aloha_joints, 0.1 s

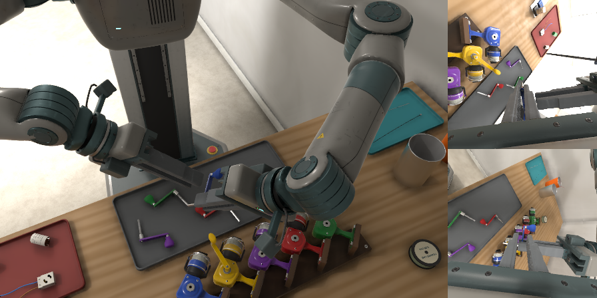R joints 99 40 -96 115 -81 39 -72, 586 11 215, 17 72 -67, 49 53 69, 20. L joints 94 23 -95 69 -42 87 21, 621 29 184, -47 -51 -72, -20 -73 65, 9. Torso joints 718. Camera 985 -37 825, -58 16 -80, 26 97 0
[1.642, 0.402, -1.653, 1.196, -0.727, 1.516, 0.366, 0.07, 1.727, 0.699, -1.672, 2.008, -1.421, 0.684, -1.263, 0.16, 0.718]

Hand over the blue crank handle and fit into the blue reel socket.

[1.692, 0.359, -1.694, 1.192, -0.803, 1.492, 0.413, 0.00, 1.795, 0.680, -1.698, 2.016, -1.371, 0.795, -1.156, 0.16, 0.719]
